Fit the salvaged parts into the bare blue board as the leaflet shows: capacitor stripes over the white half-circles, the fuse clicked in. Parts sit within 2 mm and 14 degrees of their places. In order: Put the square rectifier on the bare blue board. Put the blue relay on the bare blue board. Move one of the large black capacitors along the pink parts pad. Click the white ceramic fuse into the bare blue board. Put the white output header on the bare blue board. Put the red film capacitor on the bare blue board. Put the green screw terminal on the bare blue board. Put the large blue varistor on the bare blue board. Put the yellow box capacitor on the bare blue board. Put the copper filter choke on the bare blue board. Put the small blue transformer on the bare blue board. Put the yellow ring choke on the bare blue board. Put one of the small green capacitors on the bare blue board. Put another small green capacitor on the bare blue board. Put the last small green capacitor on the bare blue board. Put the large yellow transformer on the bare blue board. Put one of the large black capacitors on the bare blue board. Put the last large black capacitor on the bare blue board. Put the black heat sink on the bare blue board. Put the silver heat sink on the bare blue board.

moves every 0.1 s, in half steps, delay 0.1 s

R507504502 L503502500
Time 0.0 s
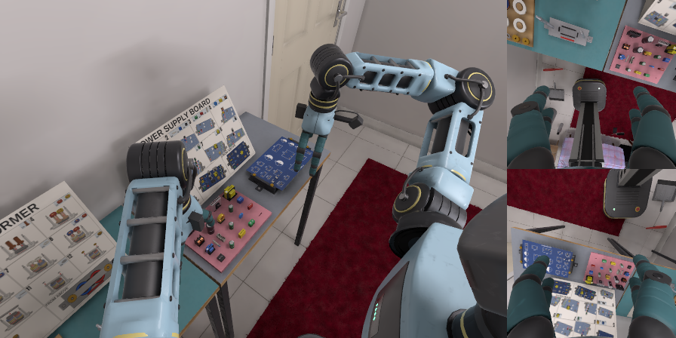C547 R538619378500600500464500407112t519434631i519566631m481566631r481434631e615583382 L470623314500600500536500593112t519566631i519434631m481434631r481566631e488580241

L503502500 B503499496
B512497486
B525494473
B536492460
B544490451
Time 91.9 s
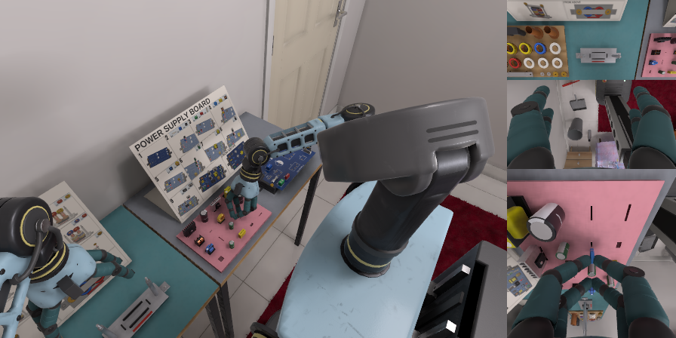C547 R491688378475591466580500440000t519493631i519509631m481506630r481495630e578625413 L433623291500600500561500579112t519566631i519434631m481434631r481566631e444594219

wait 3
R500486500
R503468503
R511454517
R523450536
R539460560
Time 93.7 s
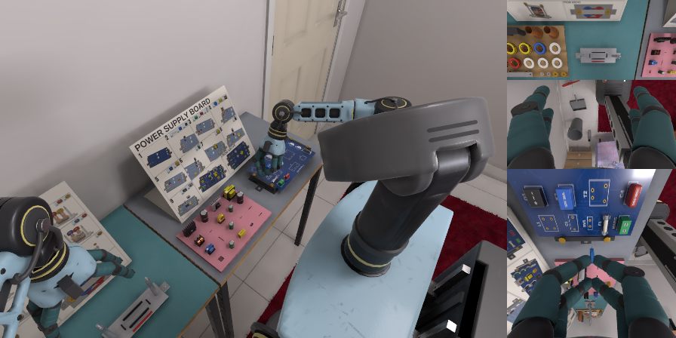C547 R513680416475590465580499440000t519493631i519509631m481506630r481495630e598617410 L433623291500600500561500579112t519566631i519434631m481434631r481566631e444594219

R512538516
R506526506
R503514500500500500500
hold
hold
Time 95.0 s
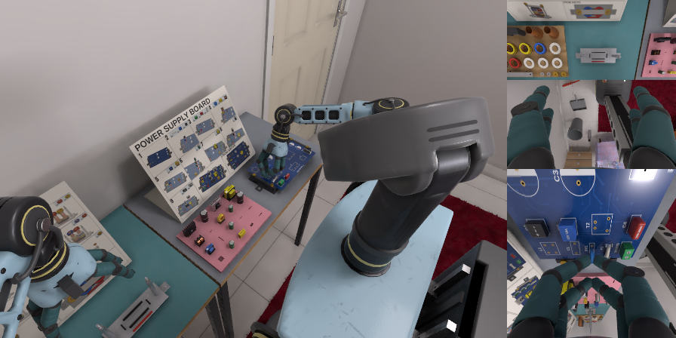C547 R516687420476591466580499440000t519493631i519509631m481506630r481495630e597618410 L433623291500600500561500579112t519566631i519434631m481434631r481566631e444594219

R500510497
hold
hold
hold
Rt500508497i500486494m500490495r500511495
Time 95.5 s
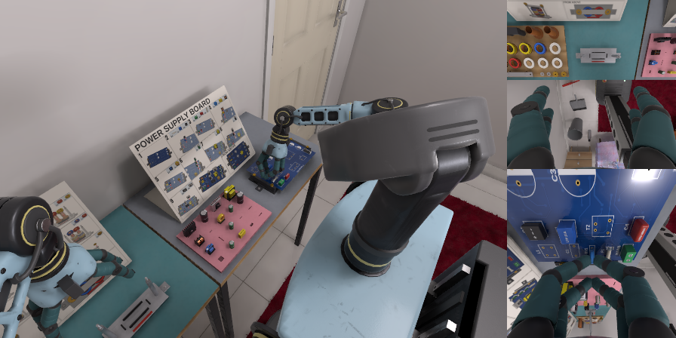C547 R516688420476591466580499440000t519493631i519509631m481506630r481495630e597618410 L433623291500600500561500579112t519566631i519434631m481434631r481566631e444594219

Rt500503499i500495498m500496498r500504498
Rt500499500i500501500m500501500r500499500
Rt500497500i500503500m500503500r500497500
Rt500497500i500504500r500496500
R501502499
Rt500498500i500501500m500502500r500497500
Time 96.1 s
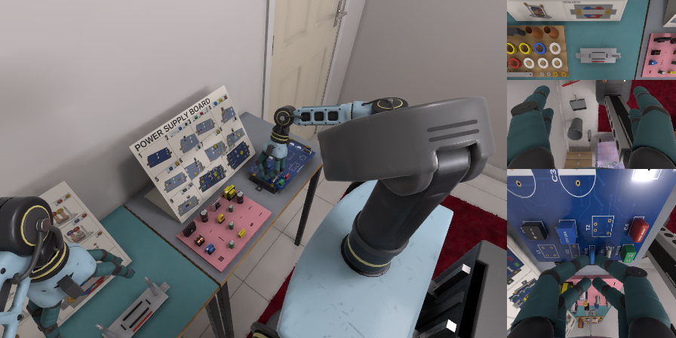C547 R516688420476591466580499440007t519489631i519513631m481509630r481492631e597618410 L433623291500600500561500579112t519566631i519434631m481434631r481566631e444594219

Ri500499500
R501498499m500502501r500498501
R499482496m500502501
R496466490t500496500i500503500m500505501r500495501
R488454467499500501500m500505500r500495500
R478456440496500504500
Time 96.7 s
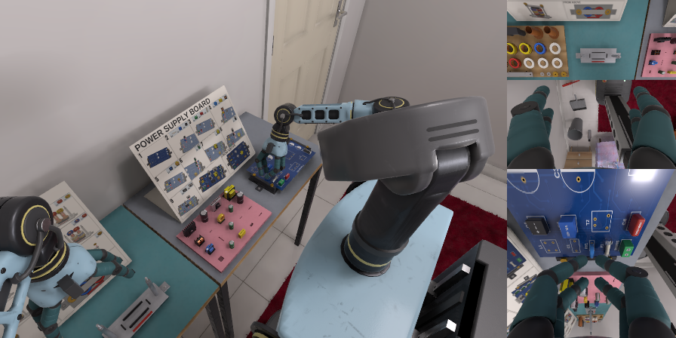C547 R515685419476591466580499440011t519486631i519514631m481513631r481487632e597618410 L433623291500600500561500579112t519566631i519434631m481434631r481566631e444594219

R467468409493500507500
R459482389490500507500m500501500
R455492376487500510500
R453496371487500510500
R453498368486500511500
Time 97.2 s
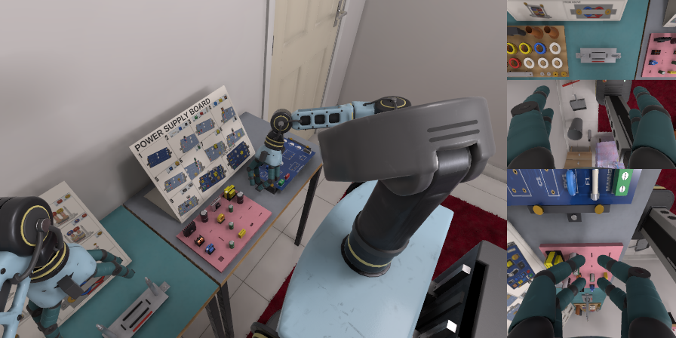C547 R507679399472588461580499440015t519484631i519516631m481516631r481484631e598617410 L433623291500600500561500579112t519566631i519434631m481434631r481566631e444594219

R454500369486500511500
R455502376486500511500
R458504385490500510500
R463510399491500508500
R470518417493500507500e459514506
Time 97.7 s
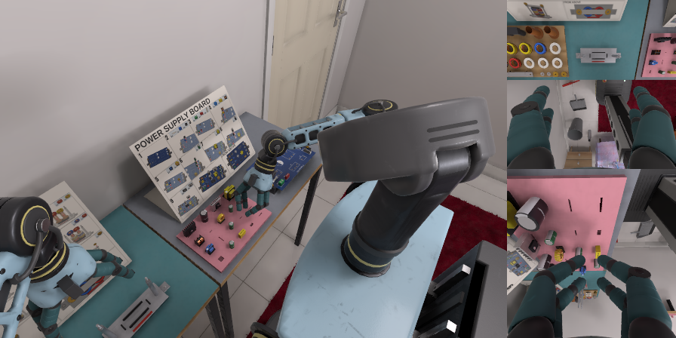C547 R498679376466583455580500440016t519484631i519516631m481516631r481484631e591621411 L433623291500600500561500579112t519566631i519434631m481434631r481566631e444593219

R480528442
R489532463
R496524482
R500514492
hold
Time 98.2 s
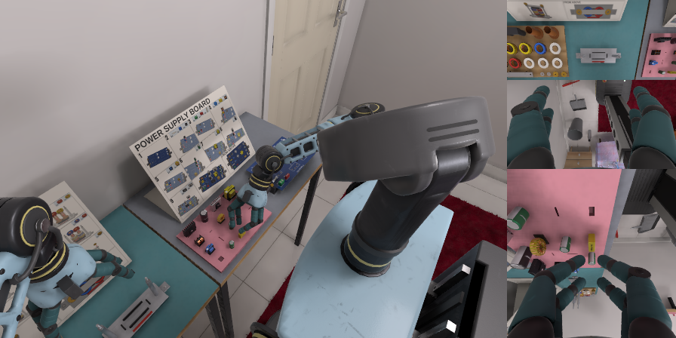C547 R494684363464580452580500440016t519484631i519516631m481516631r481484631e585624412 L433623291500600500561500579112t519566631i519434631m481434631r481566631e444593219

hold
hold
R501516499
R500530500
R501538499
R501534501
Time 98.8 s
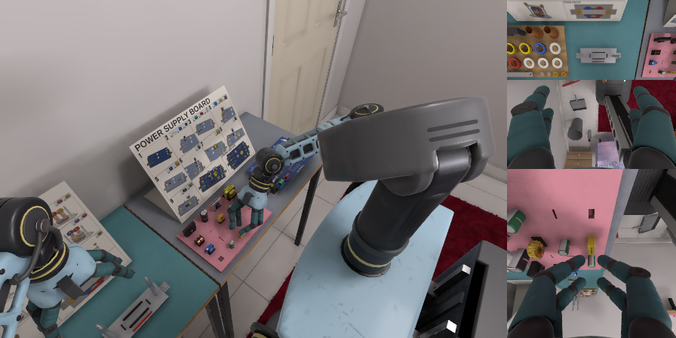C547 R494686363464580452580500440016t519484631i519516631m481516631r481484631e585625412 L433623291500600500561500579112t519566631i519434631m481434631r481566631e444593219

R501526499
R501518499
hold
hold
hold
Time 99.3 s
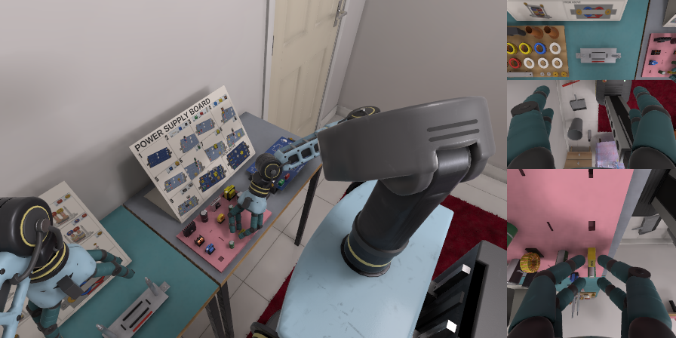C547 R494691363464580452580500440016t519484631i519516631m481516631r481484631e584627412 L433623291500600500561500579112t519566631i519434631m481434631r481566631e444593219

Rt500506500i500494500m500496500r500505500
hold
Rt500506500i500494500m500495500r500505500
Rt500501499i500499499m500495500r500505500
Rm500496500r500505500
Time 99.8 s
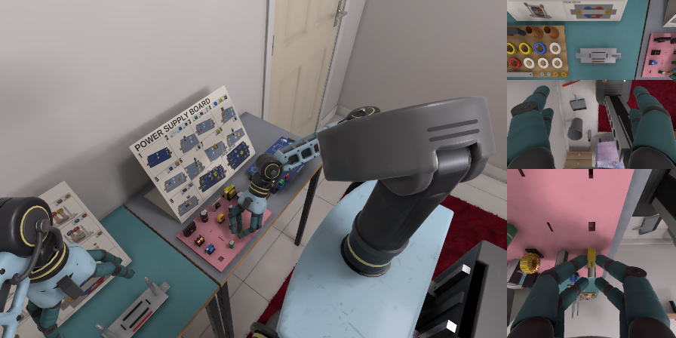C547 R494691363464580452580500440008t519488632i519513632m481512631r481489631e584627412 L433623291500600500561500579112t519566631i519434631m481434631r481566631e444593219

Rm500495500r500505500
Rm500495500r500505500
Rm500497500r500502500
Rt500504499i500493498m500495498r500506497
Rt500508497i500487495m500489494r500512494
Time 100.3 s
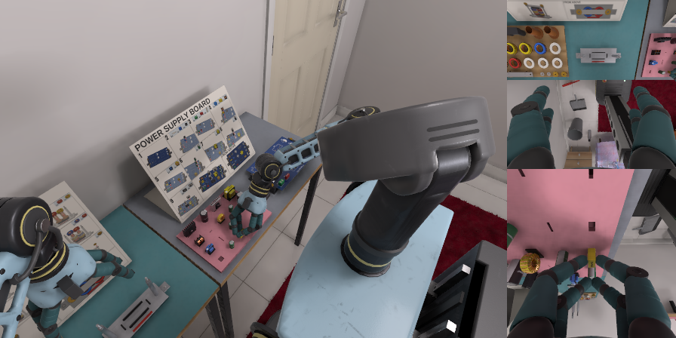C547 R494691363464580452580500440009t519488631i519513631m481507631r481493632e584627412 L433623291500600500561500579112t519566631i519434631m481434631r481566631e444593219

Rt500511495i500483492m500485491r500516491
R503498500m500486492
R503492500i500484493
R503484500t500510496m500486493
R501480499
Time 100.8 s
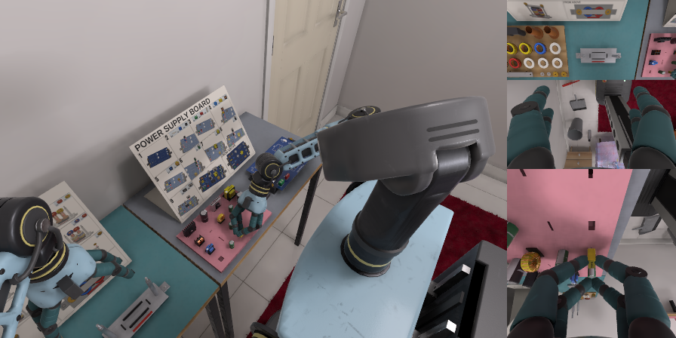C547 R494690363464580452580500440005t519490630i519511631m481506630r481495630e584627412 L433623291500600500561500579112t519566631i519434631m481434631r481566631e444593219

R501484499
hold
hold
hold
hold
R501484501
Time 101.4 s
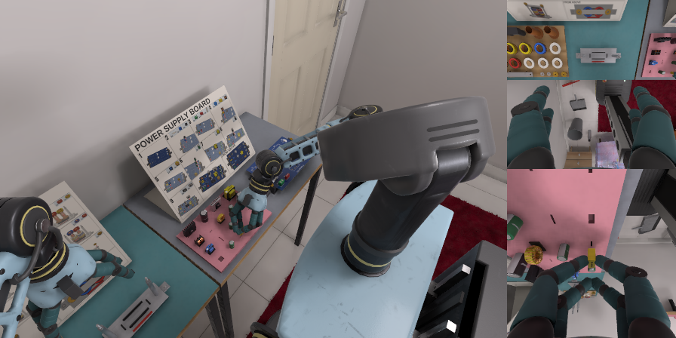C547 R494688363464580452580500440006t519490630i519511631m481506630r481495630e584626412 L433623291500600500561500579112t519566631i519434631m481434631r481566631e444593219

R503466506
R508452523
R516450546
R524462577
R532478602
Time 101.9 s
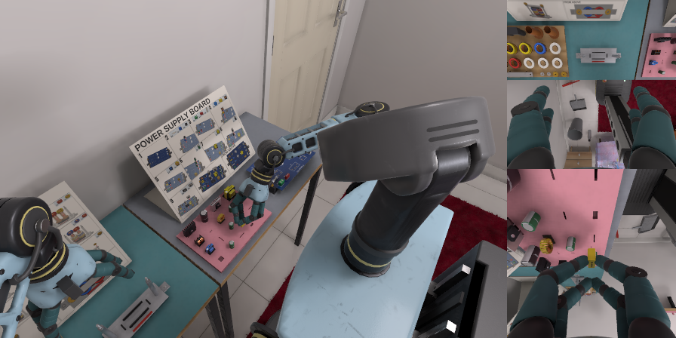C547 R495680368464580452580500440006t519490630i519511631m481506630r481495630e587623412 L433623291500600500561500579112t519566631i519434631m481434631r481566631e444593219

R536490618
R540496625
R540500628
R540502628
R540502628
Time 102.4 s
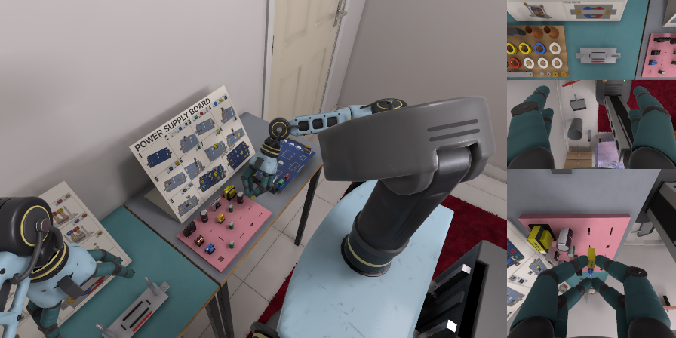C547 R503677393464580452580500440005t519490630i519511631m481506630r481495630e597619410 L433623291500600500561500579112t519566631i519434631m481434631r481566631e444593219

R538502625499500501500
R536506618
R534512607
R528524587
R522536565503500500500
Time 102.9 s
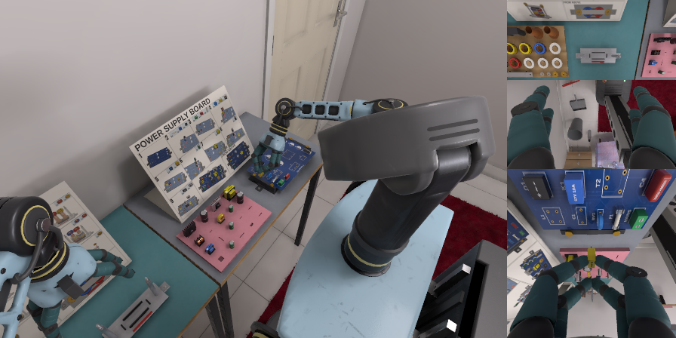C547 R510678419463579451580500440005t519490630i519511631m481506630r481495630e597619410 L433623291500600500561500579112t519566631i519434631m481434631r481566631e444593219

R514542540
R507540521
R503528509
hold
hold
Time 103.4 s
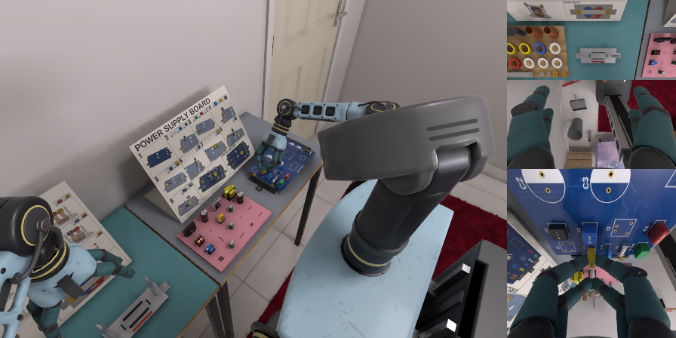C547 R513685426463579451580500440005t519490630i519511631m481506630r481495630e594622411 L433623291500600500561500579112t519566631i519434631m481434631r481566631e444593219

hold
R500502497
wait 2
R500502497501498499500
R500504497e493490504
Re493492504
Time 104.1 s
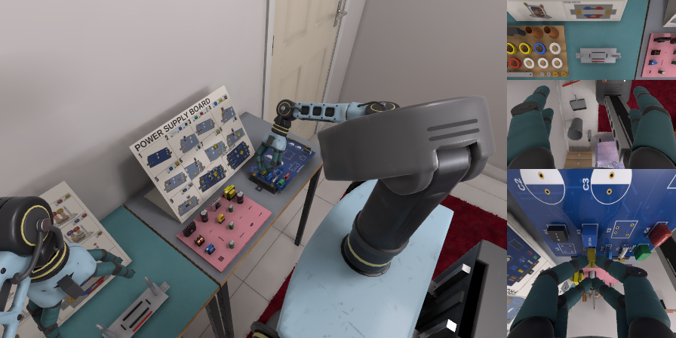C547 R512686426464580452580500441005t519490630i519511631m481506630r481495630e593622411 L433623291500600500561500579112t519566631i519434631m481434631r481566631e444593219

R501506499
R501508499
R503510497
R503510497
R501502499
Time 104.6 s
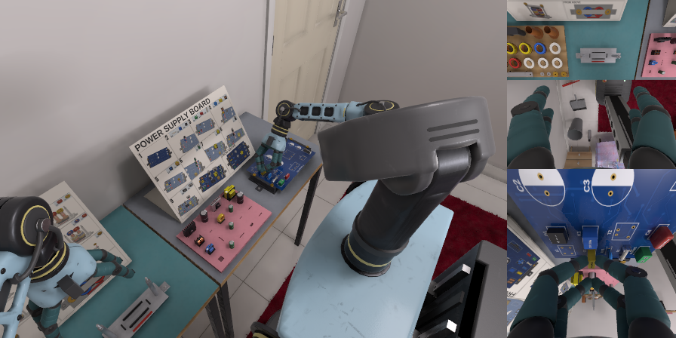C547 R512687426464580452581501441005t519490630i519511631m481506630r481495630e593621411 L433623291500600500561500579112t519566631i519434631m481434631r481566631e444593219

hold
hold
hold
hold
hold
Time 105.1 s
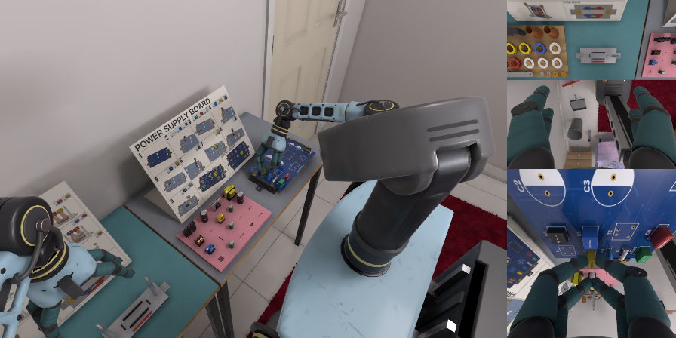C547 R512687426464580452581500441005t518490630i519511631m481506630r481495630e593621411 L433623291500600500561500579112t519566631i519434631m481434631r481566631e444593219

hold
R501500499
R501498499
R503498497501498501500
R501498496503496503500
R503500494504496504500
R501502496
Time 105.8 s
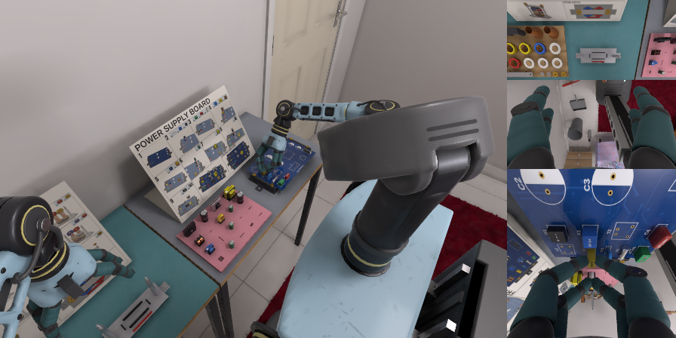C547 R513686426464580452581502442005t519490630i519511631m481506630r481495630e593621411 L433623291500600500561500579112t519566631i519434631m481434631r481566631e444593219

R501506499
R501508499
R500510497
R500510497
hold
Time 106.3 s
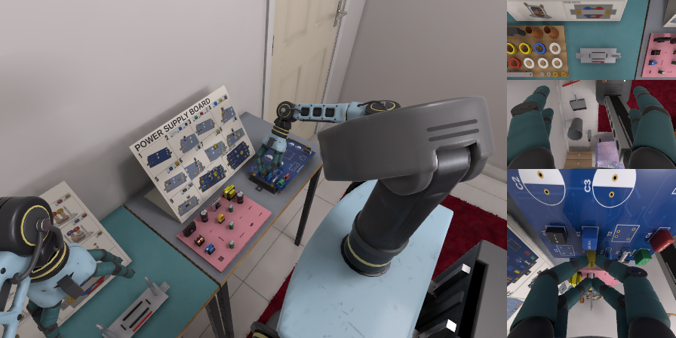C547 R513687425464580453582503442006t519490630i519511631m481506630r481495630e594621411 L433623291500600500561500579112t519566631i519434631m481434631r481566631e444593219

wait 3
Rt500509496i500485493m500487493r500513493
Rt500504498i500493497m500494497r500506497
Rt500499500i500501500m500501500r500499500
Rt500497500i500503500m500503500r500497500
Rt500497500i500504500m500503500r500497500
R501502499
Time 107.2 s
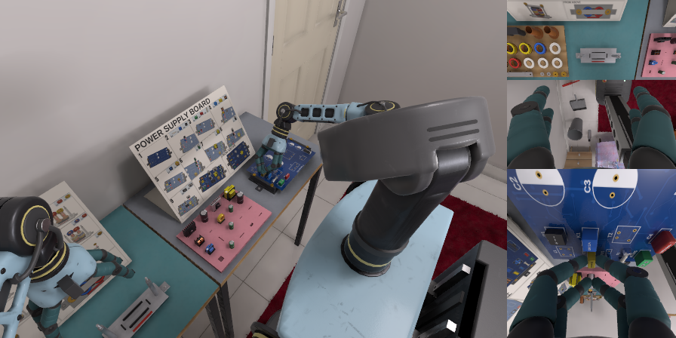C547 R513688425464580453582503442009t519488630i519513631m481508630r481493631e593621411 L433623291500600500561500579112t519566631i519434631m481434631r481566631e444593219

Ri500501500m500504500r500496500
R500490497m500505500r500494500
R497472494t500498500i500501500m500506500r500493500
R488458479501492499500t500491500i500508500m500511500r500488500
R474454461501482499500
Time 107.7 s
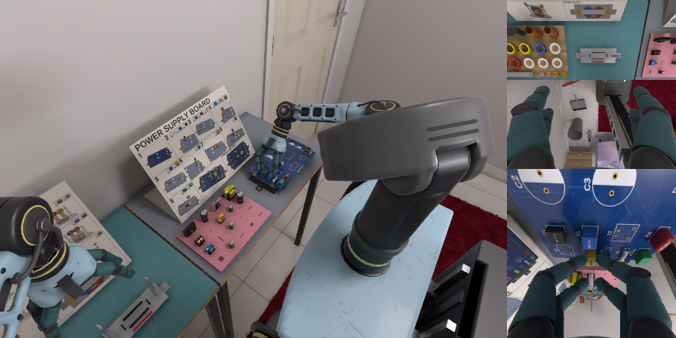C547 R513686425464580453582503442014t519485630i519515631m481513630r481487631e594621411 L433623291500600500561500579112t519566631i519434631m481434631r481566631e444593219

R456462437503468497500i500506500
R440476418506456497500
R431490403506444497500
R427498396507438496500t500500501m500501501
R427500393509432497500
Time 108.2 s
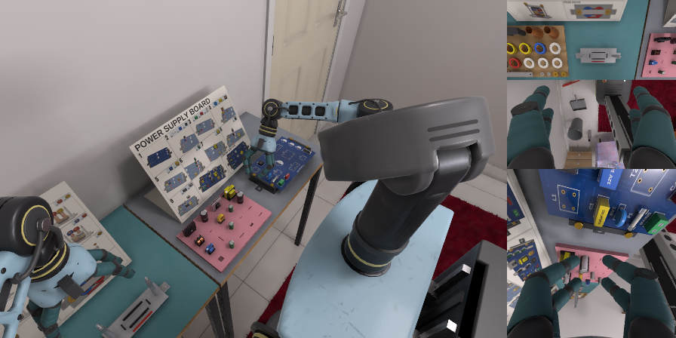C547 R503679412477582448593503463030t519477630i519523631m481522630r481477631e586621412 L433623291500600500561500579112t519566631i519434631m481434631r481566631e444593219

R428500391510428499500e377504499
R427500393510424499500e371504488
R427500393510424499500e363502477
R428502394511424500500e363500465
R428502394511424503500
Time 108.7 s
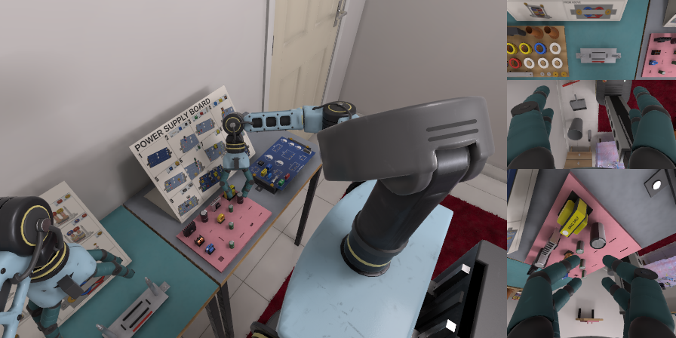C547 R488679390507586449599501515030t519477631i519523631m481523631r481477631e561624412 L433623291500600500561500579112t519566631i519434631m481434631r481566631e444593219

R430502396510428504500
R431502397510430504500
R434502403507438504500
R438502410506446506500
R447508423506458506500
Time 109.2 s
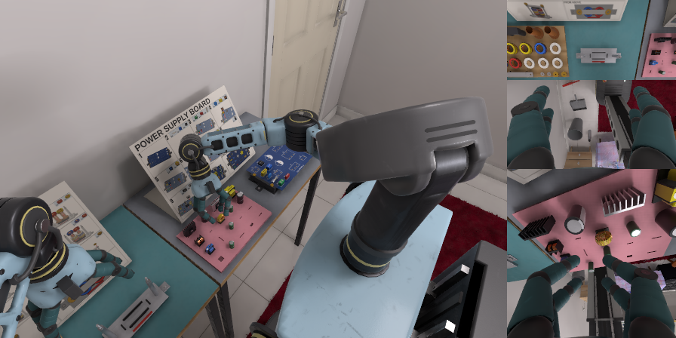C547 R473680369529589464578500563030t519477631i519523631m481523631r481477631e533623399 L433623291500600500561500579112t519566631i519434631m481434631r481566631e444594219

R457514436504468504500
R470522454503478503500
R479526470501486504500
R490524484
hold
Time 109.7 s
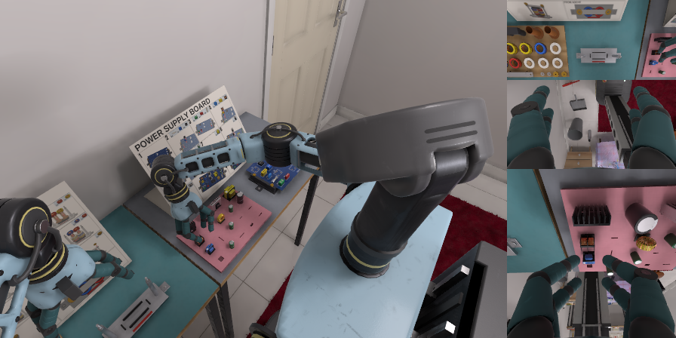C547 R464683357534590474561500579030t519477631i519523631m481523631r481477631e520624386 L433623290500600500561500579112t519566631i519434631m481434631r481566631e444593219

R501506499
hold
hold
hold
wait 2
R504502501
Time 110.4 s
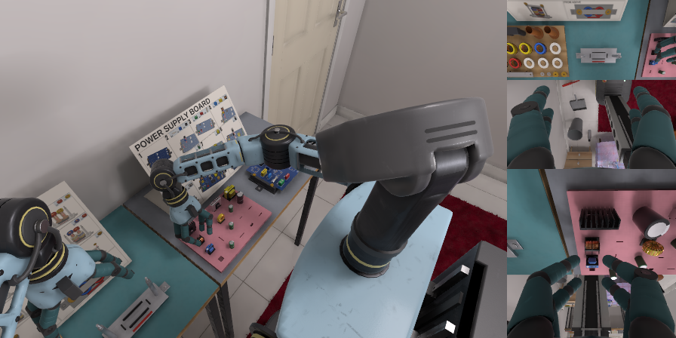C547 R463684356533591475560500580030t519477631i519523631m481523631r481477631e520624385 L433623291500600500561500579112t519566631i519434631m481434631r481566631e444594219

hold
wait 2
R503514500
R503528500
R503536500
R503534500
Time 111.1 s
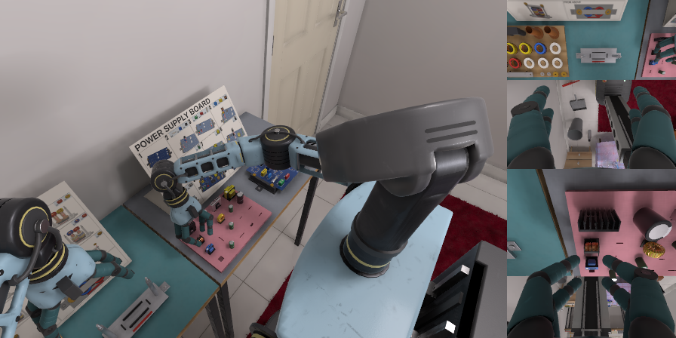C547 R464686356533591475560500580030t519477631i519523631m481523631r481477631e520625385 L433623290500600500561500579112t519566631i519434631m481434631r481566631e444594219

R503526500500500500500
R503516500
hold
R503504500
hold
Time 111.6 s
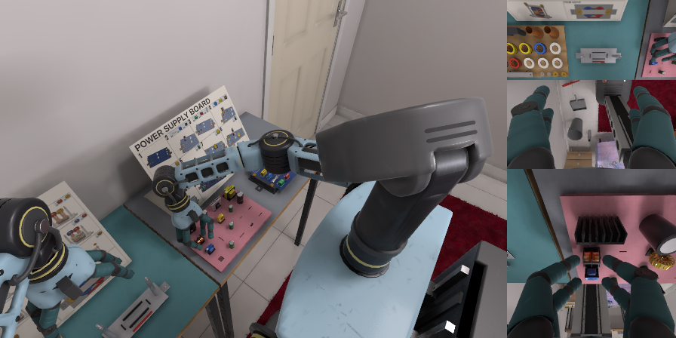C547 R464691356534591475560500580030t519477631i519523631m481523631r481477631e519627384 L433623291500600500561500579112t519566631i519434631m481434631r481566631e444594219

Rt500506500i500495500m500494500r500504500
hold
Rt500506500i500495500m500494500
Rt500501500i500498500m500495500r500504501
Ri500500499r500504501
Rt500502499i500498499m500499499r500502500
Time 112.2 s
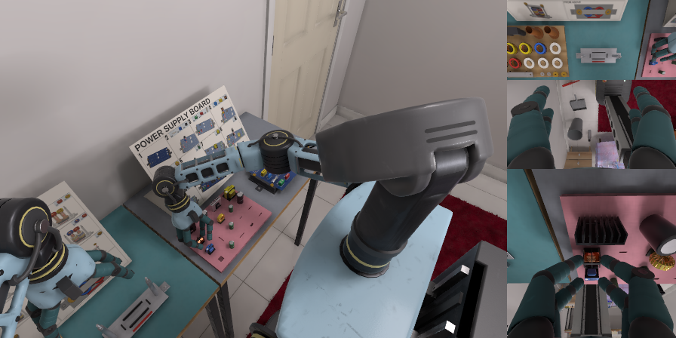C547 R464691356534591475560500580022t519482632i519520631m481517631r481481631e519627384 L433623290500600500561500579112t519566631i519434631m481434631r481566631e444594219

Rt500507498i500492498m500494498r500505498
Rt500510496i500486495m500488495r500510495
Rt500512496i500482494m500485494r500514494
hold
R503498500i500482493r500506497
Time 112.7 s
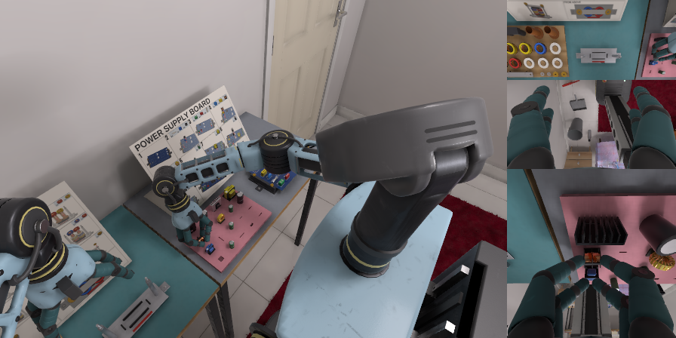C547 R464691356534591475560500580019t519484631i519519631m481506628r481491628e519627384 L433623291500600500561500579112t519566631i519434631m481434631r481566631e444594219

R503494500r500505498
R503488500i500482494
R503482500
R503482500
hold
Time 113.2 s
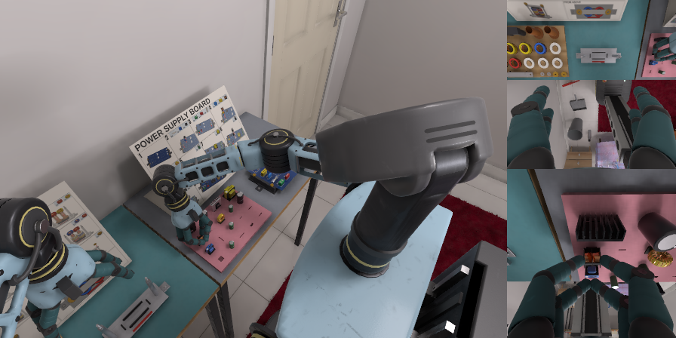C547 R464689356534591475560500580019t519484631i519519631m481505627r481492627e519627384 L433623291500600500561500579112t519566631i519434631m481434631r481566631e444594219

R503494500i500484494m500496498r500503498
Rt500510497r500503499
Rm500497499
hold
R503498500t500509497i500485495r500503499
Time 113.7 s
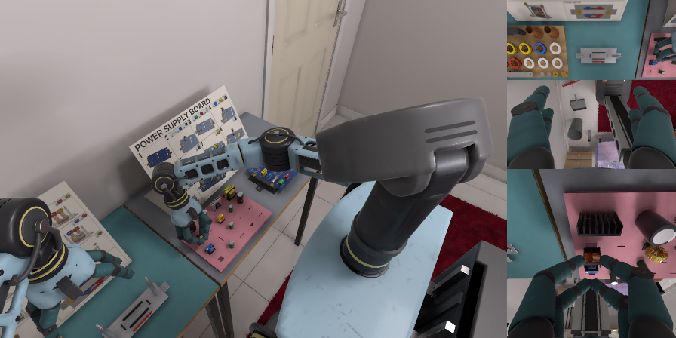C547 R464688356534591475560500580019t519484631i519519631m481505627r481492628e520626385 L433623291500600500561500579112t519566631i519434631m481434631r481566631e444594219

R504484501i500486495m500498499r500502499
R506466506t500508497r500501499
R515454521i500487495m500499499
R526450544r500501500
R544460571
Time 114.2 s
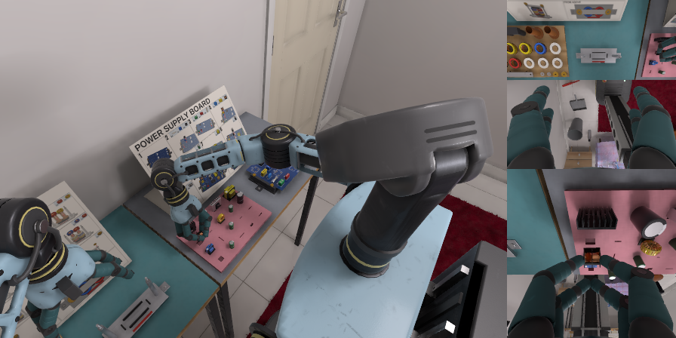C547 R464683357533591475560500580019t519484631i519519631m481505627r481491628e520624387 L433623290500600500561500579112t519566631i519434631m481434631r481566631e444594219

R557476593t500509497i500485495m500497499r500503499
R565488607i500484494r500504498
R568496613500500497500
R570500616i500485495r500503499
R570502616
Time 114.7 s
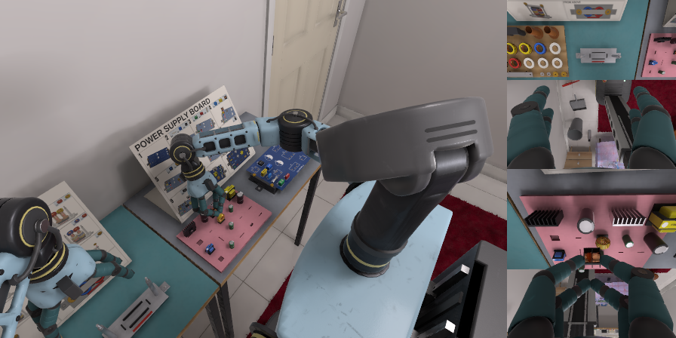C547 R475677375533591475560500580019t519484631i519519631m481505627r481492628e532621399 L433623291500600500561500579112t519566631i519434631m481434631r481566631e444594219

R570502616
R569502617
R570502616503498497500
R569502614
R569500614
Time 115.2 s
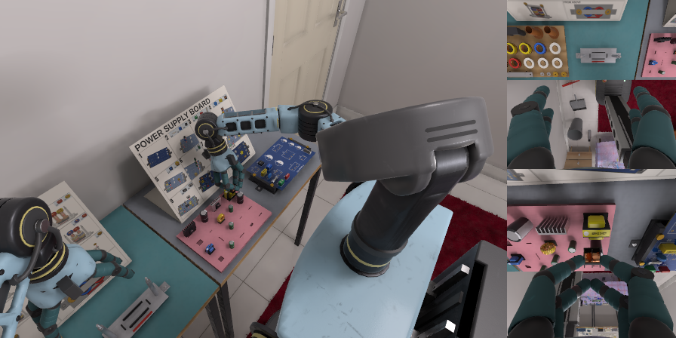C547 R489678400534591475560500580019t519484631i519519631m481505628r481492628e546620408 L433623291500600500561500579112t519566631i519434631m481434631r481566631e444594219

R568502613t500508497i500486495m500498499r500501499
R563506606
R558512594
R547524577
R536534557t500509497i500484494m500497499r500504499
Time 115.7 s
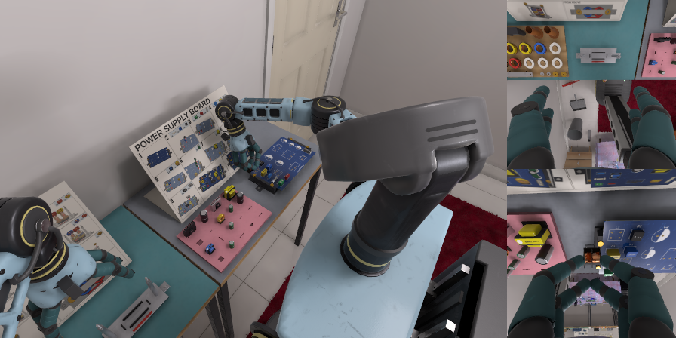C547 R502678423535590475560499580019t519484631i519519631m481505627r481491628e555619411 L433623291500600500561500579112t519566631i519434631m481434631r481566631e444594219

R523540536t500510497
R511538517i500483494m500496499
R506528506i500484494m500496498
Rt500509497m500497499r500503499
Rt500508497i500486495m500498499r500502499
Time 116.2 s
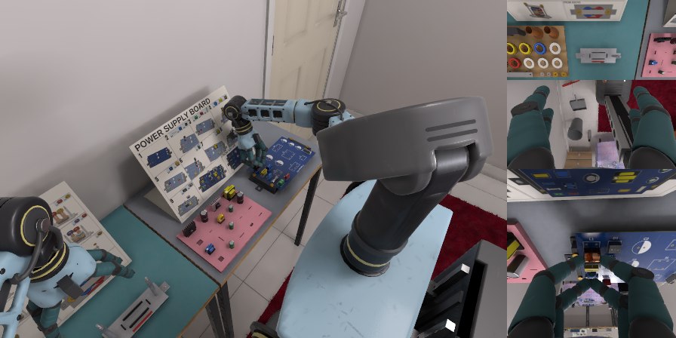C547 R507685431535590475560499580019t519484631i519519631m481505628r481492628e556621411 L433623291500600500561500579112t519566631i519434631m481434631r481566631e444594219

Ri500487495m500499499r500501499
Rt500507498i500487496
Rm500500499r500501500
Ri500487495m500499499r500501499
hold
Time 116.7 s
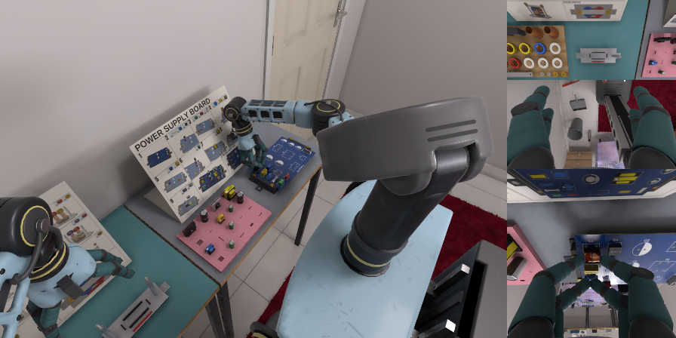C547 R507686431535590476560498580019t519483631i519519631m481506627r481491628e556621411 L433623291500600500561500579112t519566631i519434631m481434631r481566631e444594219

R500500497
Rt500509497i500486495m500498499r500502499
Rm500497499r500503499
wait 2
R501502499
R503504500
R503508500499502501500
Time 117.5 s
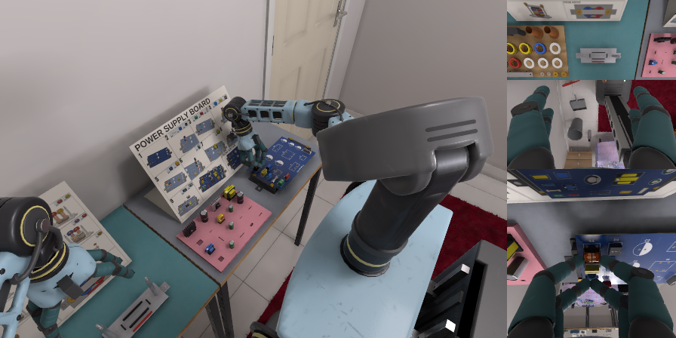C547 R507686431535590476560498580019t519483631i519518631m481505627r481491627e555621411 L433623291500600500561500579112t519566631i519434631m481434631r481566631e444594219

R503510500
R501510499
R501510499
hold
hold
